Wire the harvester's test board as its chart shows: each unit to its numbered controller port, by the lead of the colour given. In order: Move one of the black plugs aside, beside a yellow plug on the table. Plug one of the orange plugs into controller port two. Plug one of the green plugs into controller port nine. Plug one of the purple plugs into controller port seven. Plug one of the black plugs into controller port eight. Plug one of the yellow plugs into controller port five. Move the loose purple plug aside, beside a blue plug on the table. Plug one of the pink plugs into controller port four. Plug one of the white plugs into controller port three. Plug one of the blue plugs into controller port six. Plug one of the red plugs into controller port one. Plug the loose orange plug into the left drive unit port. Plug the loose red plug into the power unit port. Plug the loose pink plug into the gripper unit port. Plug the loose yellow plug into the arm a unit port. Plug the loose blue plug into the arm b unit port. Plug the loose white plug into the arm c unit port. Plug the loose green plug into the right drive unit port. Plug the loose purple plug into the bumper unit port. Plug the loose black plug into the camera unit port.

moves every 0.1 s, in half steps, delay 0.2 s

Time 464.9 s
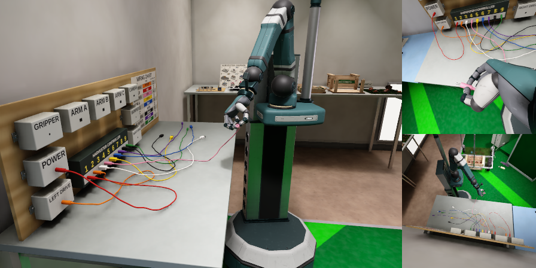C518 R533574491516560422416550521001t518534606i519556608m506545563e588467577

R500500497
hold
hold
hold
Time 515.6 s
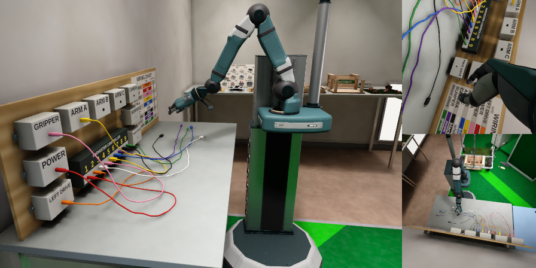C518 R465581587449559562423499436018t515524624i515570625m506544574e560472568

R511528589498520499500
R509520569500516500500
R506512539
R503504515
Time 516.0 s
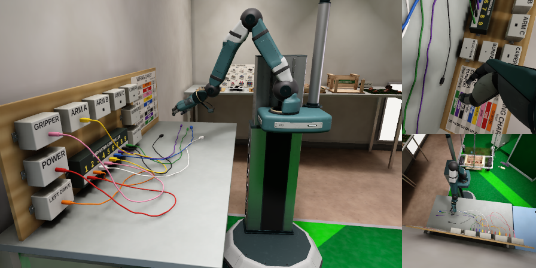C518 R467588607459560568414500449018t515524624i515570625m506544574e554475575

hold
hold
hold
hold
B500500496
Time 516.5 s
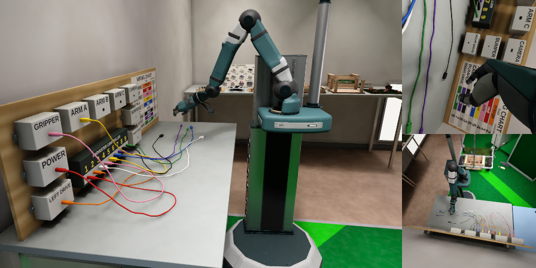C518 R468589610461560570413500451018t515524624i515570625m506544574e553476577

B500500484
B500500467
B500500451
R500500503 B500500440
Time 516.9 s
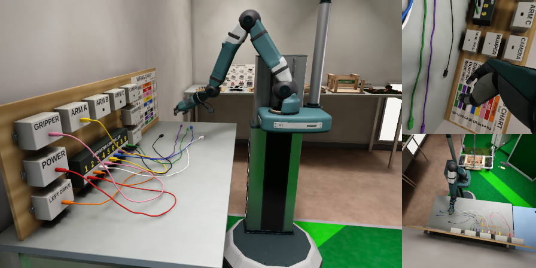C518 R469589614463560571412500453018t515524624i515570625m506544574e553476578

B500500433
B500500432
B500500436
B500500444
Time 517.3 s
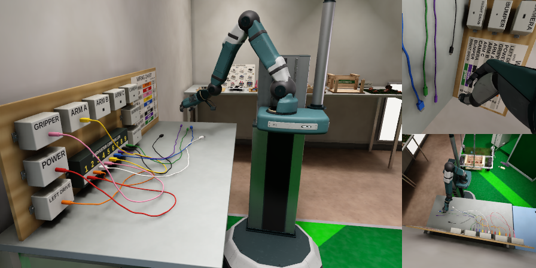C518 R477589637476560576404500470018t515524624i515570625m506544574e553476586

B500500456
B500500472
R500498497
hold
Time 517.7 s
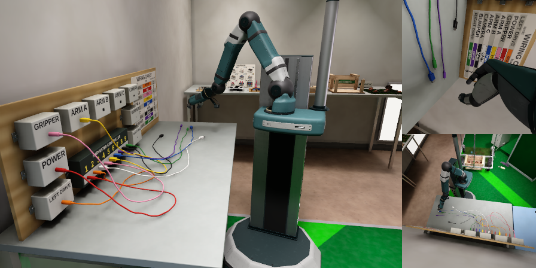C518 R488589654488560579401500485018t515524624i515570625m506544574e555476593

hold
hold
hold
R496518502
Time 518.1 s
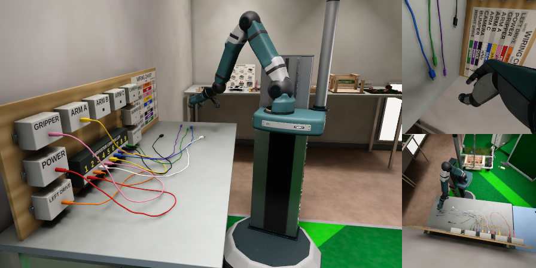C518 R488589655489560579401500486018t515524624i515570625m506544574e555476593

R493538505
R489558506
R488570508
R488574508
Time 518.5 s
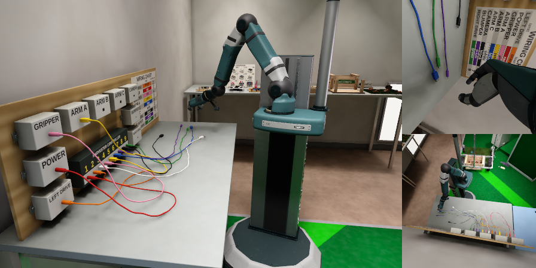C518 R487596655489560579401500486018t515524624i515570625m506544574e550481597

R488572508
R490562505
R492548503
R496526502
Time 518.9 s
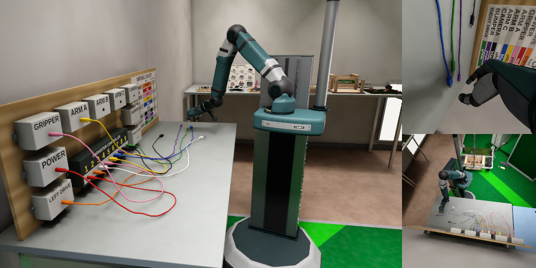C518 R484611657489560579401500486018t515524624i515570625m506544574e540492605

hold
hold
hold
R490516505
R482532508
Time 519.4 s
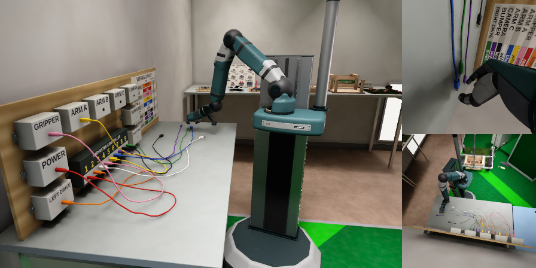C518 R484614658489560579401500486018t515524624i515570625m506544574e538495607

R486534507
R494524500500500500500
R498512499
hold
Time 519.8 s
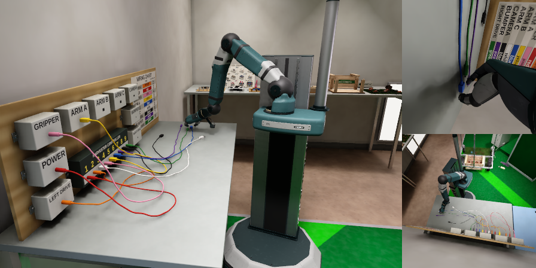C518 R481619659489560579401500486018t515524624i515570625m506544574e535500609

R500500500
Rt500504500i500496500
hold
Ri500496500
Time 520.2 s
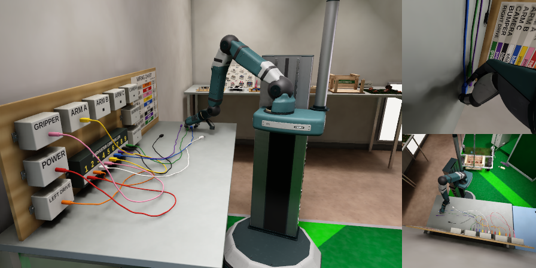C518 R481621659488560579401500486018t515524624i515570625m506544574e534501609

Rt500503500i500496500
Rt500503500i500496500
Ri500496500
Rt500503500i500496500
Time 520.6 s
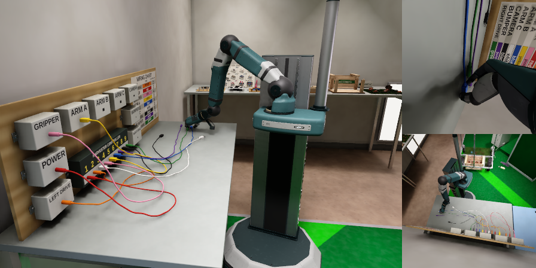C518 R481621659488560579401500486011t515528624i515565625m506544574e534501609

Rt500503500i500496500
Ri500496500
Rt500503500i501495500
Ri500497499m500500499
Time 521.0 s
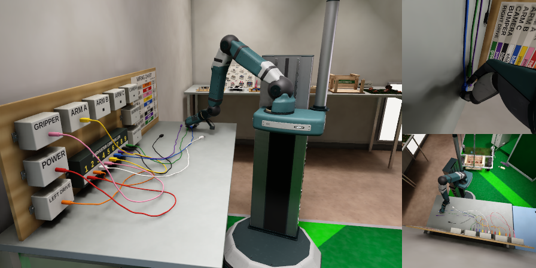C518 R481621659488560579401500486006t515531624i515561625m506544574e534501609

Rt501508498i502492497m500500497
Rt501513496i502487495
Rm500500497
Rt501514496i502487496m500500497
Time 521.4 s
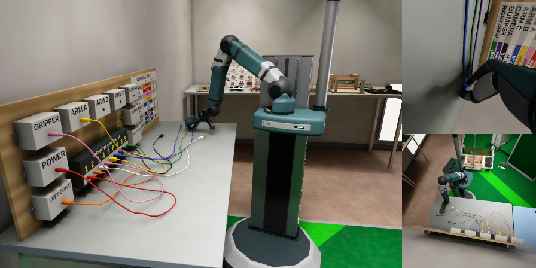C518 R481621659488560579401500486004t515532624i516559625m506544573e534501609

Rm500500497
Rm500500497
Ri502487495m500500497
hold
Rm500500497
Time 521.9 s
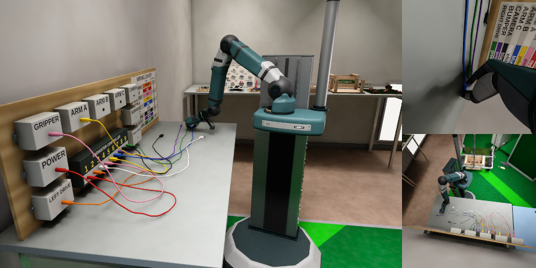C518 R481621659488560579401500486003t515533624i516559625m506544569e534501609

hold
hold
R500490500m500500497
R500478500
R500458497
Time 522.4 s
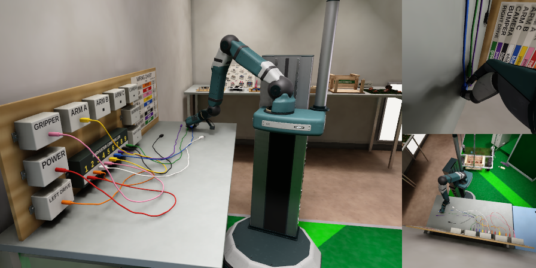C518 R481621659488560579401500486003t515533624i516558625m507544565e534501609

R499440489500498500500
R496424470500494500500
R495418454502490501500
R493418438502488501500
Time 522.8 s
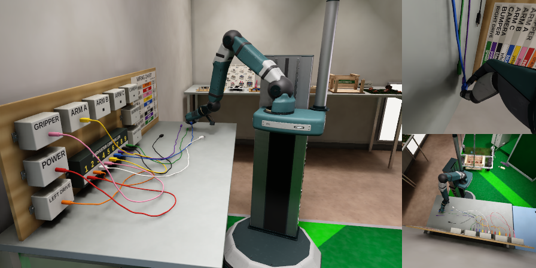C518 R481612658488560579401500485003t515533624i516558625m507544563e538494606

R491420431503486500500
R489422427501484498500
R489424424500484500500
R490426423502484501500
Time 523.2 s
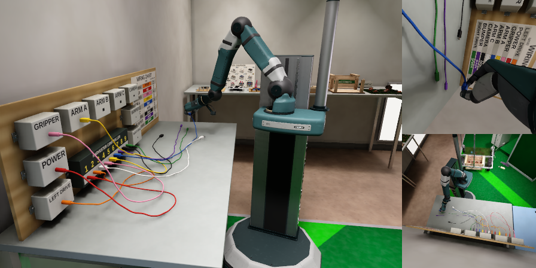C518 R479595646481559579403500477003t515533624i516558625m507544563e547480593

R489430421502482501500
R484442415502480501500
R481454406502478501500
R477464401502476501500t502514496m500501500
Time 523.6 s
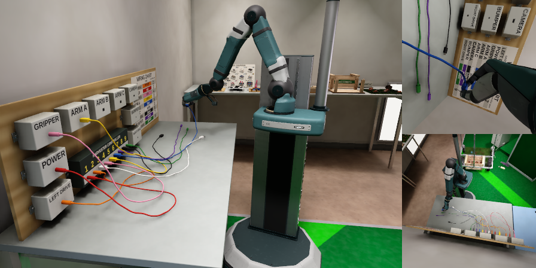C518 R477579629471558576406500465003t515533624i516558625m507544563e560471580

R477468398502474501500
R477470395502474501500
R477470395502474501500
R477470398502474501500
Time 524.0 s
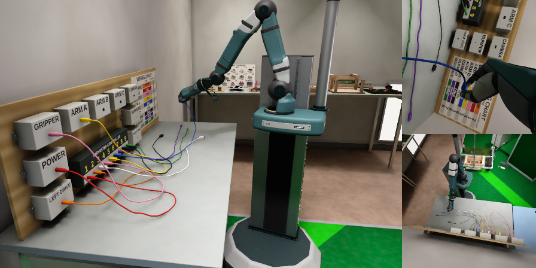C518 R472570609458556571414500450004t515533624i516558625m507545563e569467572

R477470401502476501500
R480476414500480500500
R484482433499484502500
R490490460
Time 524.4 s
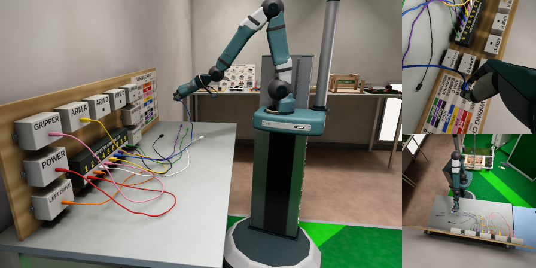C518 R468563588445555564424500435004t515533624i516558625m507545563e575466568

R496496483500496500500
hold
hold
hold
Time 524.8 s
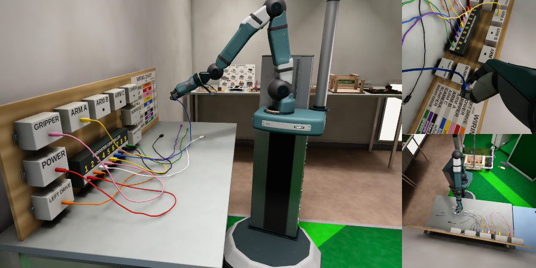C518 R465561579441554560429500429004t515533624i516558625m507545563e576465566

B499500500
B491500508
B476500522
R503498503 B461499537
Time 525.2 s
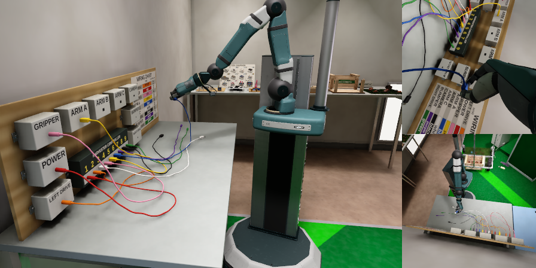C518 R465561579441554559429500429004t515533624i516558625m507545563e576465567

B451498547
B448498550
R498500499 B452498545
B462499536
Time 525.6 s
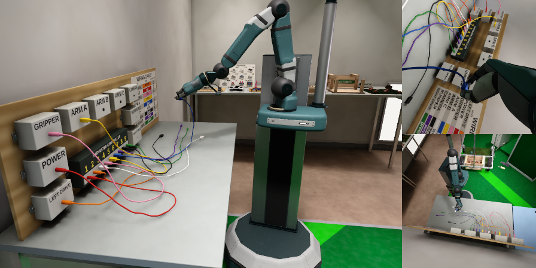C518 R473561580434554552438500422004t515533624i516558625m507545563e583465578

B477499521
R498502496
R498502496
hold
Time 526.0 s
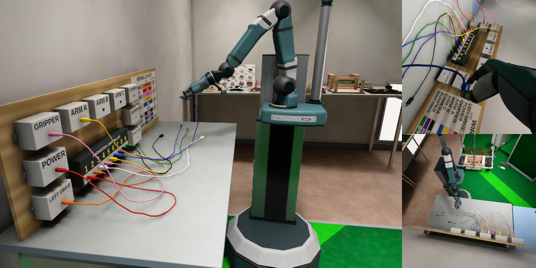C518 R478561582430555546445500416004t515533624i516558625m507545563e589465593

hold
Rt503514495i502488496
hold
hold
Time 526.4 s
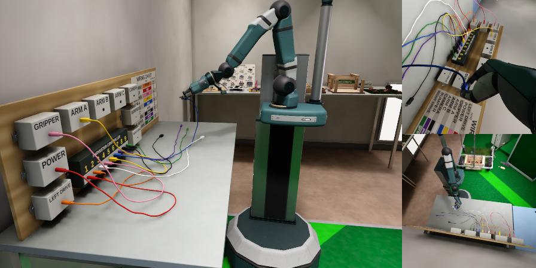C518 R478561582430554546445500416004t515533624i516559625m507545563e589465592

hold
hold
hold
hold
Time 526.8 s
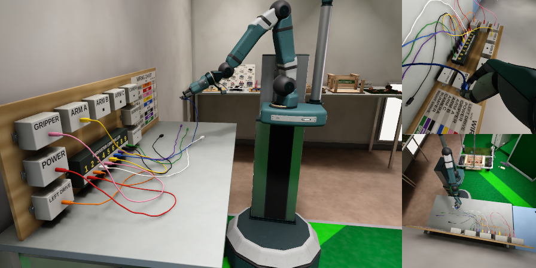C518 R478561582430554546445500416003t517534624i516559625m507545563e589465593

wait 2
R488498477500494500500
R477498451502490501500
R465498427502486501500
R457496412500482503500
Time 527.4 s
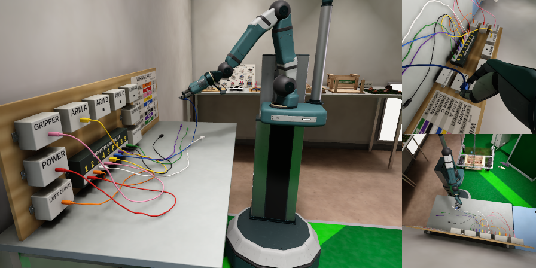C518 R476561579429554544447500415003t517534624i516559625m507545563e588465592

R455494403500482503500t500513496i502487495
R456496398500482503500
R454496397500482503500
R454494397500482503500
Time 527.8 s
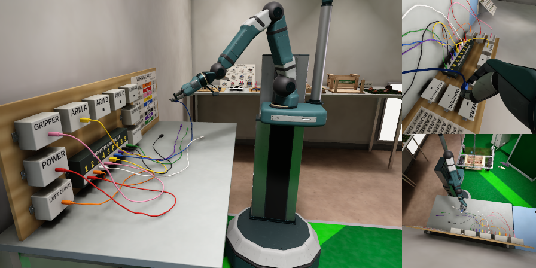C518 R467560561423553536458500409003t516534624i516559625m507545563e580468588

R454494397500484503500
R456494395500484503500
R454496394500486503500
R453496396500486503500
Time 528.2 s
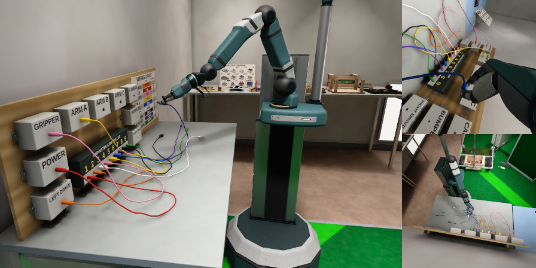C518 R455559537418551526470500405004t515533624i516559625m507545563e567473579

R454494397500486503500
R456494398500488503500
R453494398499488504500
R448496402499490504500
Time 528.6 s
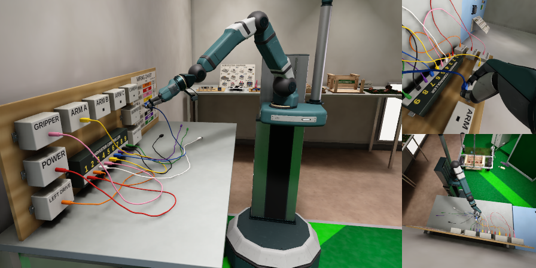C518 R445558518415550519478501402004t515533624i516559625m507545563e560479573

R432498423
R420498446
R421498472499502502500
R437498488499504502500
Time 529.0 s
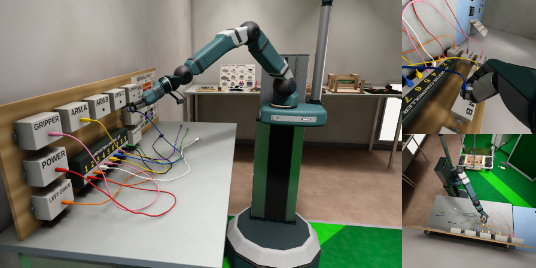C518 R432557500414549515483500401004t515533624i516559625m507545563e550489563

R464498495
hold
hold
R500498500
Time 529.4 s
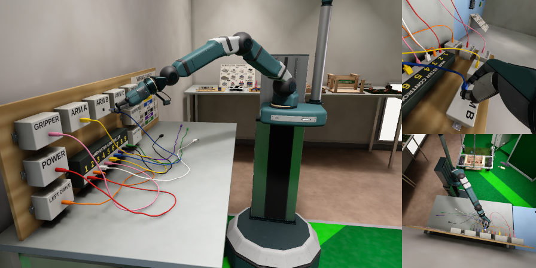C518 R420557498414548516481500402004t515533624i516559625m507545563e542500560

hold
hold
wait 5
R482500503
R466500505500502500500
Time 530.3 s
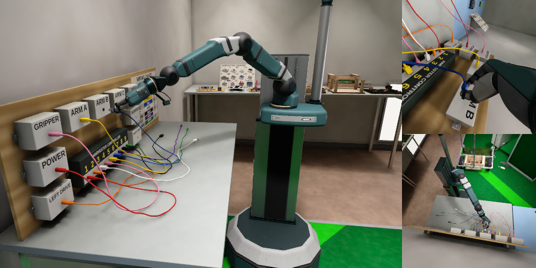C518 R420557498414548516481500402004t515533624i516559625m507545563e542500560

R469500505500502500500
R482500503500502500500
R492500501
R494502500
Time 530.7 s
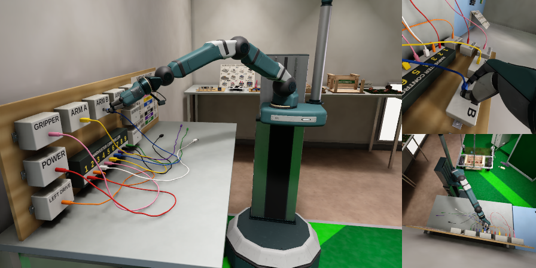C518 R415557499414548518480500402004t515533624i516559625m507545563e539504559

R493502499
R493500499
R492500501
R492500503
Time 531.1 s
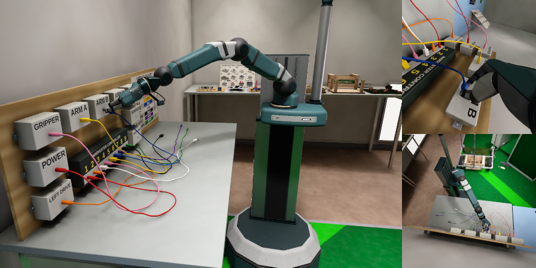C518 R414557498414548518480500402003t517533624i516559625m507545563e538506559

hold
hold
R493500505
hold
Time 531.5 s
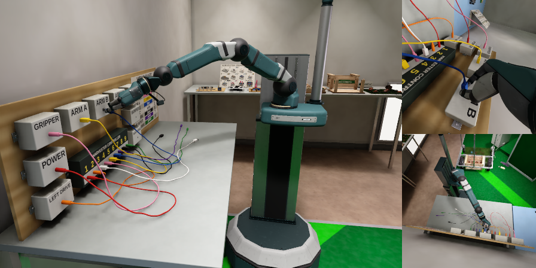C518 R414557498414548518480500402003t518534624i516560625m507545563e538506559

hold
R492502503t497511496
R493502502
R493502499
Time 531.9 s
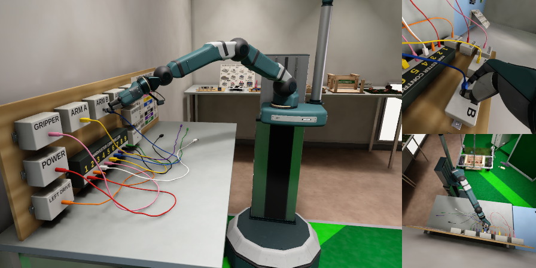C518 R414557498414548518479500402003t518535623i516560625m507545563e538506559

R493500499
R494498500
R495496503
R495496506
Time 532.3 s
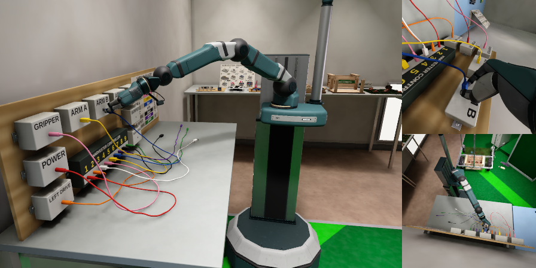C518 R414557498414548518480500402003t517535623i516560625m507545563e537506559

R495500509
R495504509
R493506508
R492506506
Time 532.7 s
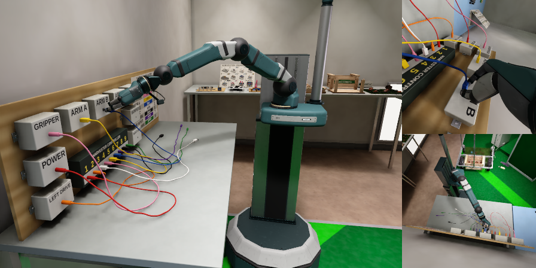C518 R414556499414548518479500402003t517535623i516560625m507545563e538506559

R492506503
R492504501
R493500499
R493498499
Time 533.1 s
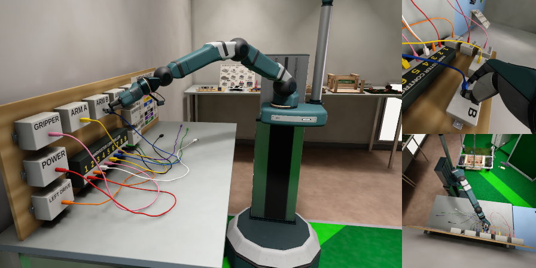C518 R414557499414548518479500402003t516535623i516560625m507545563e538506559

R493496499
R493498502
R495500506t497510497i503485495
hold
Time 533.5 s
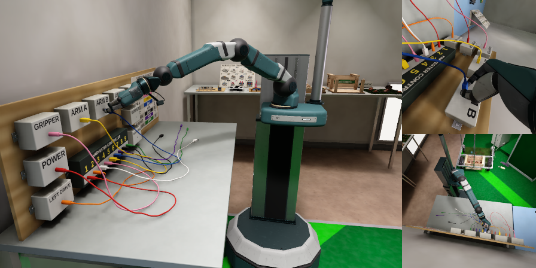C518 R414557498414548518480500402003t517535623i516560625m507545563e537506559

hold
hold
hold
R492500503498502499500
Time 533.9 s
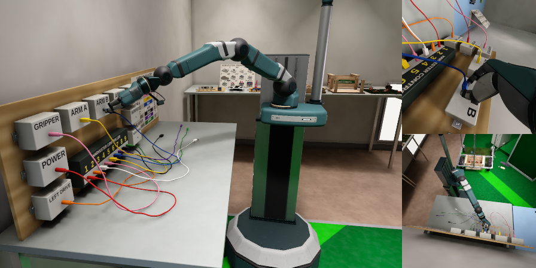C518 R414557498414548518479500402003t516535623i517560625m507545563e538506559

R493498505497504492500t498511497i502483494
R493494505497506485500
R492494506496506483500
R491496508496506486500
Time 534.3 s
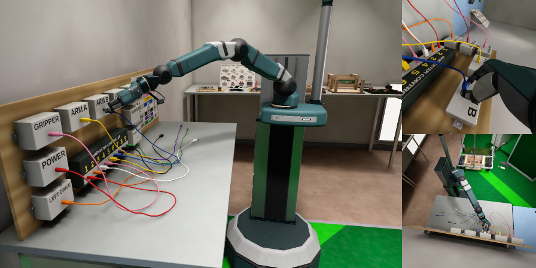C518 R414556499417552519478499402003t516535623i517560625m507545563e537506559

R489498506499504492500t499513496
R486500507500502497500
R485502508
R488502505
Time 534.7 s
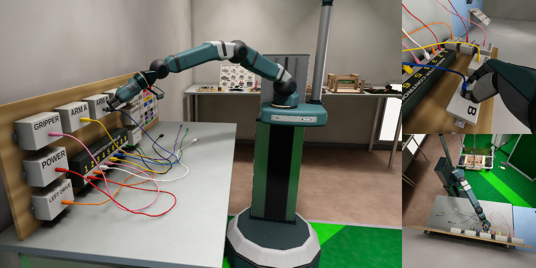C518 R414556499422559520475500403003t515534624i517559625m507545563e536508559

R492500503t502514496
R492500503
hold
Ri501488495
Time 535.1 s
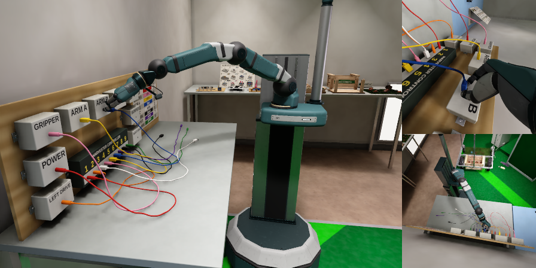C518 R412556500422559521474500403002t514534624i517557625m507545563e535510559

hold
hold
R496502502t501516495i501486495
R497502500t502517494i502484494
